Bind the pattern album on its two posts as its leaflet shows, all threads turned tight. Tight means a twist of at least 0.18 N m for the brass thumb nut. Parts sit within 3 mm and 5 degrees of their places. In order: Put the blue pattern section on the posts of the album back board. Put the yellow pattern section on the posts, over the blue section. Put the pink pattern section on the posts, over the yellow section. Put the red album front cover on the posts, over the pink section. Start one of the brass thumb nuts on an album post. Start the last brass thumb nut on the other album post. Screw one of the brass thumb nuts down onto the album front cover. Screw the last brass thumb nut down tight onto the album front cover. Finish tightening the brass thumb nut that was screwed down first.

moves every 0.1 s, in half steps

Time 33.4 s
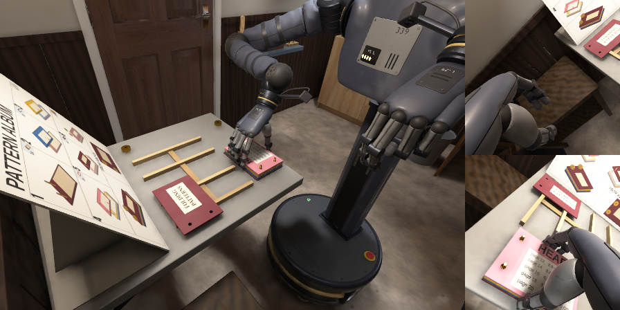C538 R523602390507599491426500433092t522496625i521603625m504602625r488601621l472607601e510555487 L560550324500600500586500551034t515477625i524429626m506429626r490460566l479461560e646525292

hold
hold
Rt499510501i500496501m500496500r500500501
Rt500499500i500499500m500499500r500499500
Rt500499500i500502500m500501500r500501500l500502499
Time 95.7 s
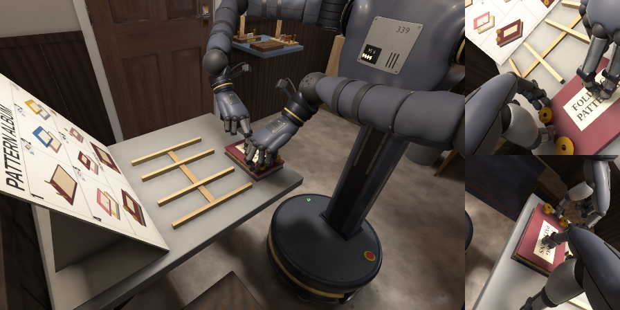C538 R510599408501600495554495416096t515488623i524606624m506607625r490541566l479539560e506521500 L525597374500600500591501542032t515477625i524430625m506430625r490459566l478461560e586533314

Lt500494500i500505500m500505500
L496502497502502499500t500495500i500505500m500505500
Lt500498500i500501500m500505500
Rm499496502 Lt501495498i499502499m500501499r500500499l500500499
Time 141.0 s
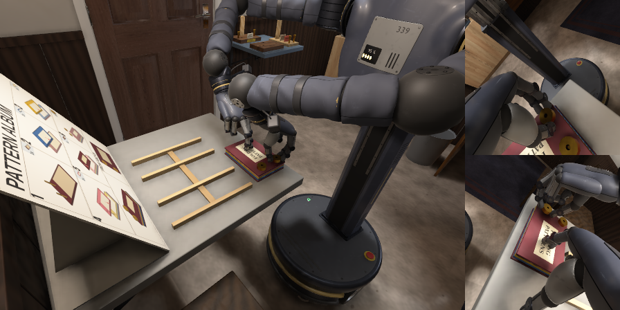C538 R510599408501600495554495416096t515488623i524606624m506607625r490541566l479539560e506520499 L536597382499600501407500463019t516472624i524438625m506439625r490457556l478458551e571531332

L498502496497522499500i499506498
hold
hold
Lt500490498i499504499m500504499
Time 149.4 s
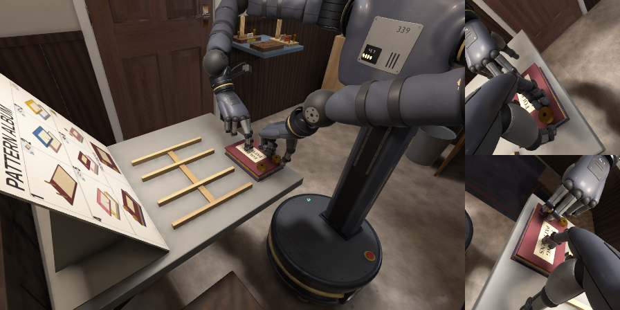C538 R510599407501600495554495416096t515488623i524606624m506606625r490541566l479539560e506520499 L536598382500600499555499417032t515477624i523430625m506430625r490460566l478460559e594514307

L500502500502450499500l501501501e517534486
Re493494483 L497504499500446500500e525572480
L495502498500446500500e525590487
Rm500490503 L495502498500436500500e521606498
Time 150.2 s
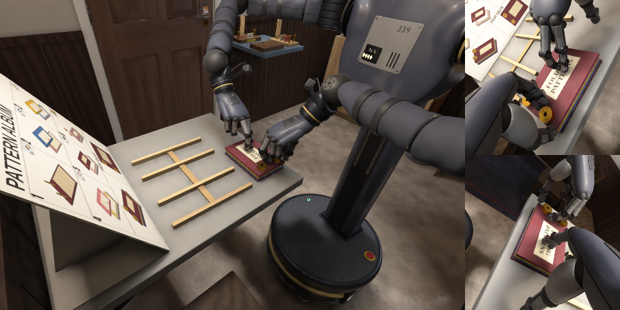C538 R510599407501600495554495416096t515488623i524606624m506607625r490541566l479539560e506520499 L536598382500600501598500520032t515477624i523430625m506430625r490460566l479461560e594544310

L498502501498454501500
Rm499490504 L497502499
hold
hold
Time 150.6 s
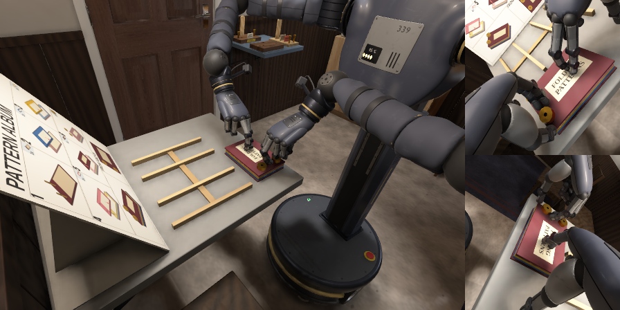C538 R510599407501600495554495416096t515488623i524606624m506606626r490541566l479539560e506520499 L536598382500600500595500532032t515477624i523430625m506430625r490460566l479461560e591547314

Lt500493500i500507500m500507500
Lt500498500i500501500m500501500
Rm499490502 Lt500493499i500503499m500502499r500499499l500500499
Lt500496500i500505500m500504500r500499500l500499500
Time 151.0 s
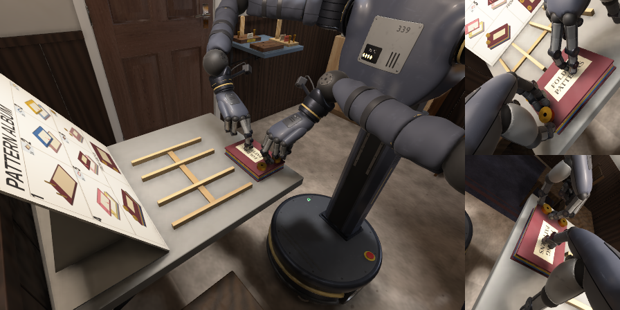C538 R510599408501600495554495416096t515488623i524606624m506606626r490541566l479539560e506520499 L536598382500600500595500531025t515473624i523433625m506433625r490460566l479461559e591547314

L498502496500502500500t500497500i500504500m500504500
L496502497500510500500t500503501i500504501m500503501l500500501
L497502499499546498500t500498500i500501500m501500500
L499504498501586497500t500492498i500503499m500502499r500500498l500500499e549456448
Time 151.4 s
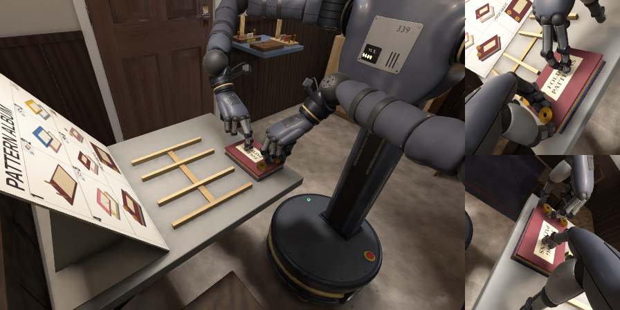C538 R510599408501600495554495416096t515488623i524606624m506607625r490541566l479539560e506520499 L536598382500600499600500508021t515472625i524436626m506436625r490459566l478461560e593545311

L499504498502604499500t501486496i499506497m500505497r500500497l501500497
L499502498502606499500t501487496i499508497m499506497e532428462
L497500499502592499500t500488497i499509498m500507498r500500497l501499497e509422479
L497500499502574499500r500500497
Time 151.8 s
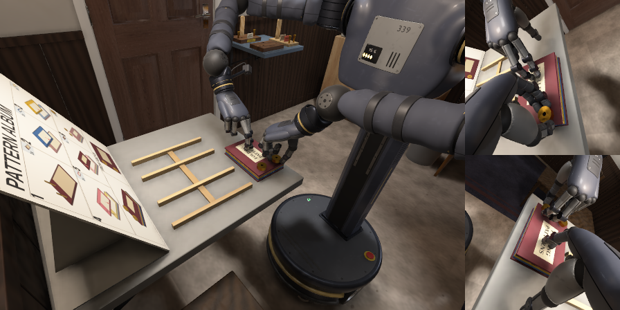C538 R510599407501600495554495416096t515488623i524606624m506606625r490541566l479539560e506520499 L537598382501600499584499445018t516469624i524436625m506436624r490459563l479460557e600531304

Rm499491503 L497500499502564499500l500500498
L499502498502562499500r500500497l500500498
L498502496502562499500t502489497i499506498l500500498
L499502498502562499500t502490497m500505498r500499497l500499498e485512510
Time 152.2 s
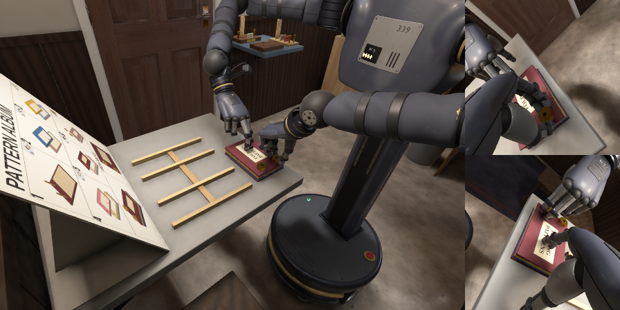C538 R510599408501600495554495416096t515488623i524606624m506607625r490541566l479539560e506520499 L536598382500600499550499413018t515470624i524436626m506436625r490459560l479460554e597524305

L497502499500566500500t501489497m500506498r500499497l500499498
L499502498500580500500t501490497l500499498
L499502498502594499500t501492498i499505498m500505498r500499498l500499498e455534538
L499502498502602499500
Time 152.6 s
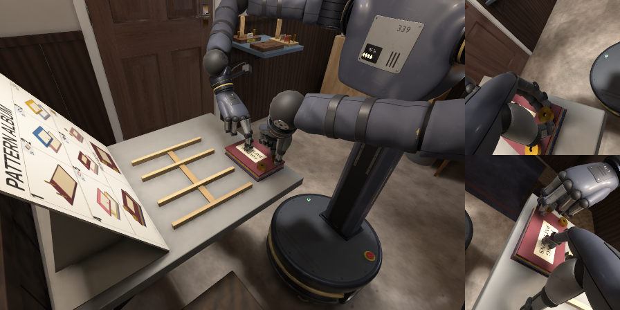C538 R510599407501600495554495416096t515488623i524606624m506607625r490541566l479539560e506519499 L536598382500600500484500401019t515470624i524436625m506436625r490458556l478458551e590531310

L500502500500606500500r500499499
L499500498499608498500t501491498i499505499e430502572
L499500498499610498500
L499500498499610498500t502488497i499505499e438488579
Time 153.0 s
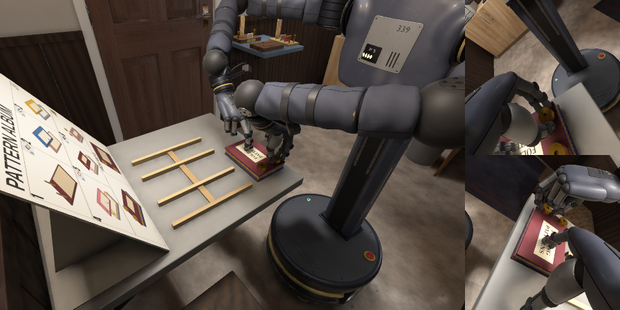C538 R510599408501600495554495416096t515488623i524606624m506607625r490541566l479539560e506520499 L536598382500600500417500444019t515471625i524437625m506437625r490458556l478458551e576533325

L499500498499604498500t502486496i499506498m499505498
Rm499490503 L499500498498568501500t502485495
Lt501485496m500505498
L500500496500504500500
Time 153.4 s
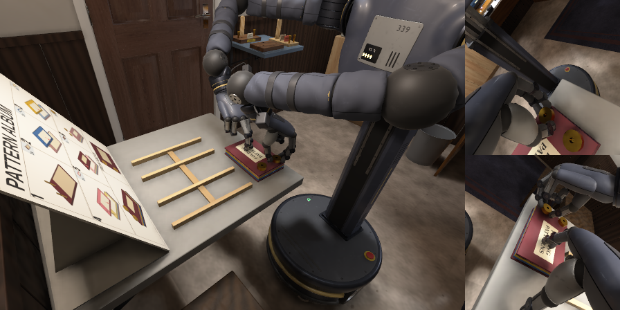C538 R510599407501600495554495416096t515488623i524606624m506607625r490541566l479539560e506519499 L536598382500600500402500481018t516471624i524437625m506438625r490458556l478458551e570531334

Rm499489503 Lt500486496
hold
Lt500488497i499505499m500504499
Lt500495499i500502500m500501500
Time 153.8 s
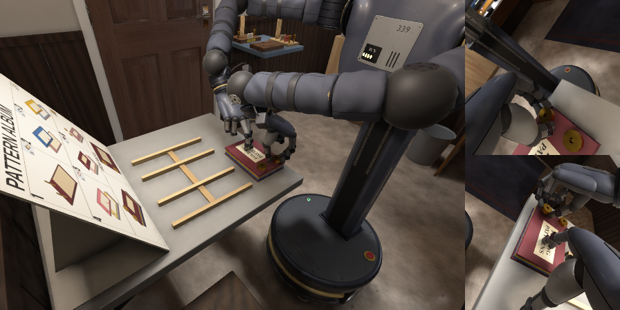C538 R510599407501600495554495416096t515488623i524606624m506607625r490541566l479539560e506519499 L536598382500600500402500482019t516471624i524437625m506437625r490458556l478458551e570532334

L499500498500494500500t500501500i500499500m500499500
L499502498500458500500t500502500i500498500m500498500e515500474
L498502496498414501500t500503500i500497500m500497500
L497502495500394500500t500503500i500495500m500495500e553508426
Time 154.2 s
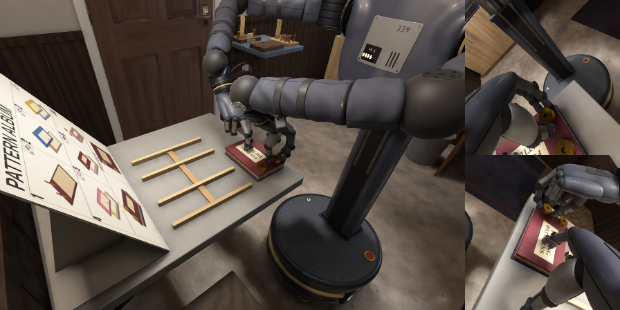C538 R510599408501600495554495416096t515488623i524606624m506607625r490541566l479539560e506520499 L536598382500600499417499444025t515474625i524435625m506435625r490458556l478458551e573532329

L498502496500390500500t500503500i500495500m500495500r500502503l500501501
L498502496500388500500r500502506l501502505e571496421
L496502497501388502500m500498500r500501505l500502504
L496500497501390502500r500500503l501502504
